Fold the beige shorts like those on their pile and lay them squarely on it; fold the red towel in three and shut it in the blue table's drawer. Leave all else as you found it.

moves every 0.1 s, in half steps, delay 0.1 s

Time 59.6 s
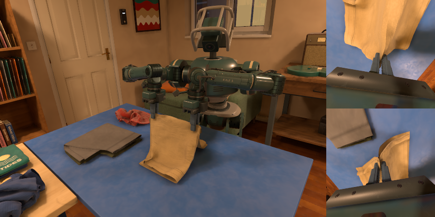C521 R482603472494600492564510576008e447562539 L524602435493599492564510576008e601561446

R498444501491498506500 L501444502492498508500e514468505
R498444501492498508500 L502444501492498508500
R499444498492498508500e508458506 L502446501491498506500
R498446499491498506500e507452513 L502446501491498506500
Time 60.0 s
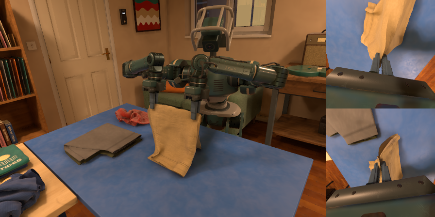C521 R482589471488598485562519576008e448556539 L525589436488598485562519576008e603554447

R498446499491500506500e507462511 L502446501489498507500
R498446499491498506500e508470506 L503448503490498509500
R499448496490496509500 L505448503490496509500
R501450496490494509500 L507450502489492507500
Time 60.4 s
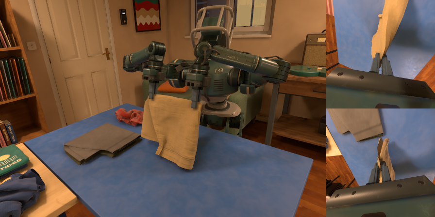C521 R481579471484597479560526575008e450548541 L525578436483596479560527575008e605549448

R504452493490492509500e510470508 L510452499489490507500
R506454490489490507500e513462511 L514454498489490507500
R507454488489490507500e512468507 L518456499489492507500
R509456485489492507500 L518456499489492507500
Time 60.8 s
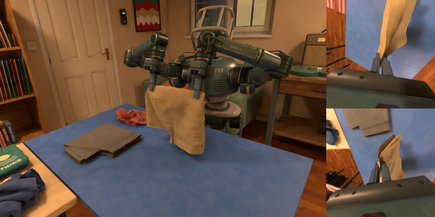C521 R482567469480593470553536577008e452541543 L527567436480593470553536577007e607544450

R511460485489492507500 L518460497489492507500
R511462485491492506500 L520462497489492507500
R511466485491494506500 L520466499491492506500
R509468485491494506500 L520468499491494506500
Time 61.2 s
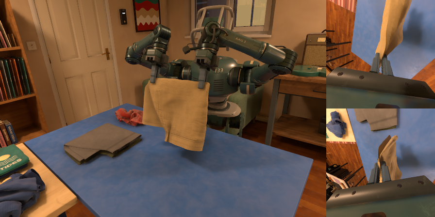C521 R484558465478590462546544577008e455537542 L532558436477590462547545576007e611540451

R509470487493494504500 L516472500493494504500
R508474490493496504500 L515474500493494504500
R504486493 L510484499
R501494498
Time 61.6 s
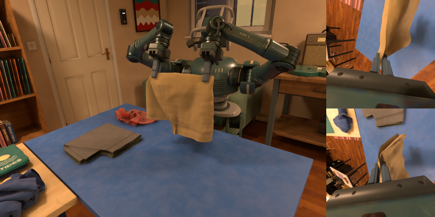C521 R486553463476587457542549576008e457535541 L535553436476587457542549576007e614538452

hold
hold
hold
hold
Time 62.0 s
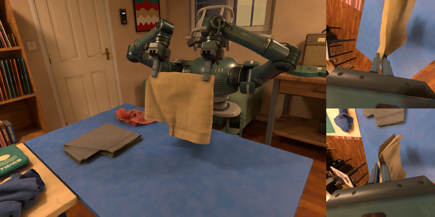C521 R486552462476587456542550576008e458534541 L535552436476587456542550576007e615538452

hold
hold
hold
hold
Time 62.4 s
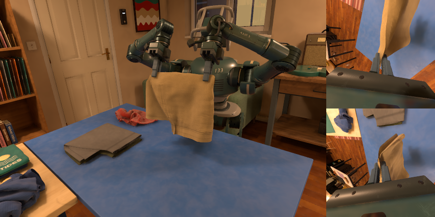C521 R486552462476587456542550576008e457534541 L535552436476587456542550576007e615538452

hold
hold
hold
hold
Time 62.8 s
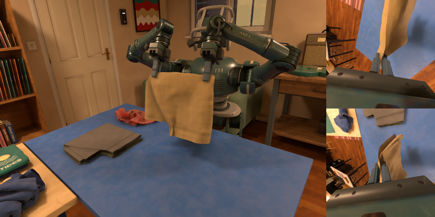C521 R486552462476587456542550576008e457534541 L535552436476587456542550576007e615538452

hold
hold
hold
hold
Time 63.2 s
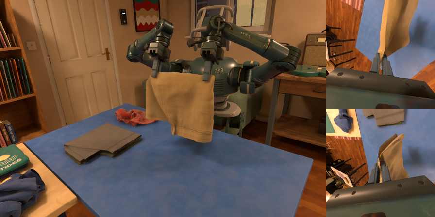C521 R486552462476587456542550576008e457534541 L535552436476587456542550576007e615538452

hold
hold
hold
hold
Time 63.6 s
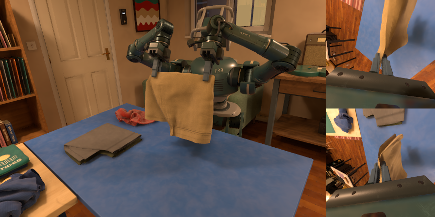C521 R486552462476587456542550576008e457534541 L535552436476587456542550576007e615538452

hold
hold
hold
hold
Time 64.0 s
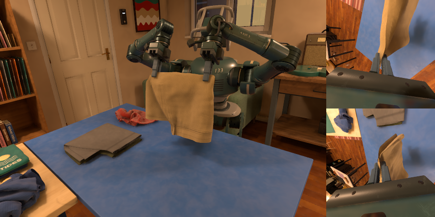C521 R486552462476587456542550576008e457534541 L535552436476587456542550576007e615538452

hold
hold
hold
hold
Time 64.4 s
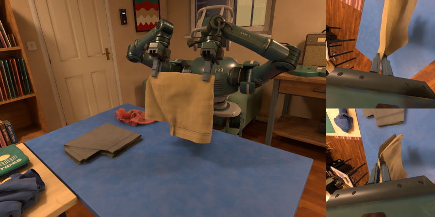C521 R486552462476587456542550576008e457534541 L535552436476587456542550576007e615538452

hold
hold
hold
hold
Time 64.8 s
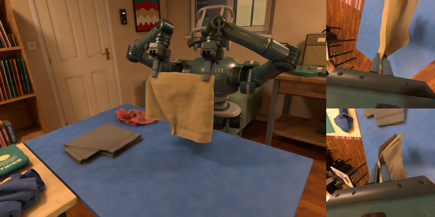C521 R486552462476587456542550576008e457534541 L535552436476587456542550576007e615538452

hold
hold
B499498500
B498495500
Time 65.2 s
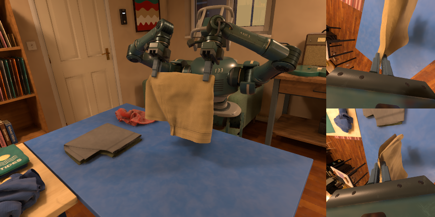C521 R486552462476587456542550576008e457534541 L535552436476587456542550576007e615538452

B497493500
B496490500
B495488500
B494486500
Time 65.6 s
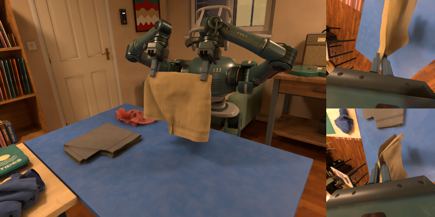C521 R484552465476587456542550576008e456534543 L533552438476587457542550576007e613538455

B492484500
B491481500
B491479500
R498500501 B490477501
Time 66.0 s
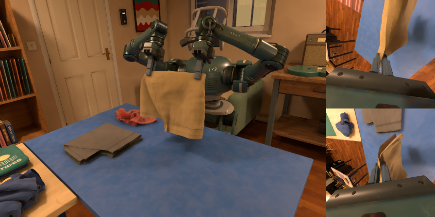C521 R479552472476587456542550576008e451534550 L528552445476587456542550576007e608538461

B489476501
B488474500
L500498500 B488472500
B487470500
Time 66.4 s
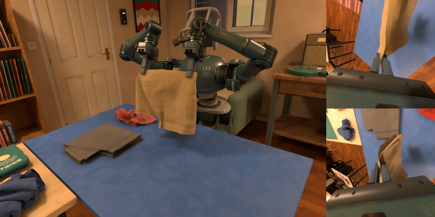C521 R472552481476587456542550576008e444534559 L521552455476587456542550576007e601538470

B486468500
B485467500
B485466500
B485465500
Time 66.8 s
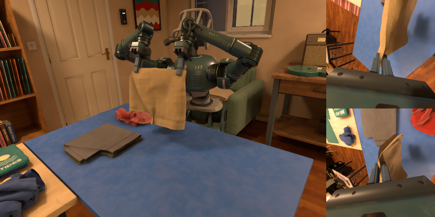C521 R464552492476587456542550576008e435534570 L513552465476587456542550576007e592538482

B484463501
B483462501
B483462500
B483461500
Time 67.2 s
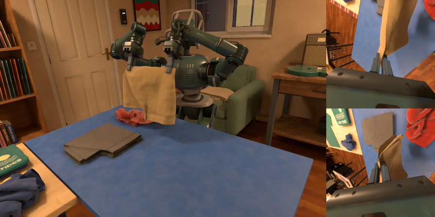C521 R452552508476587456542550576008e424534584 L501552481476587456542550576007e582538496

B483460500
B483460501
B482460501
B482460500
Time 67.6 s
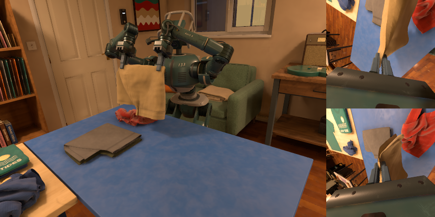C521 R440552522476587456542550576008e412534599 L489552496476587456542550576007e570538511

B482460500
B483460500
B483461500
B483461500
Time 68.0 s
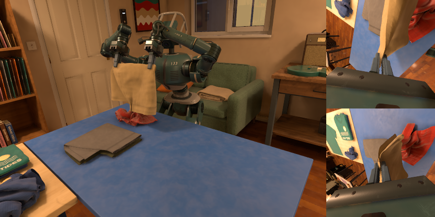C521 R428552537476587456542550576008e401534614 L477552511476587456542550576007e559538526

B483462501
B483462501
B484463500
B484465500
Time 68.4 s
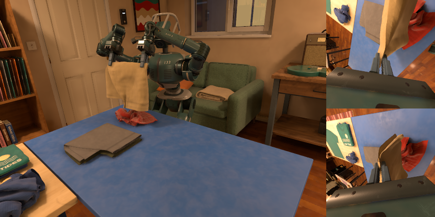C521 R417552552476587456542550576008e390534628 L467552525476587456542550576007e547538541

B485466500
B486467500
B486468500
B487470500
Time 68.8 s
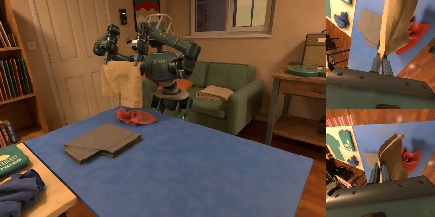C521 R409552563476587456542550576008e379534641 L458552536476587456542550576007e537538554

B487472501
B488474501
B489476500
B490477500
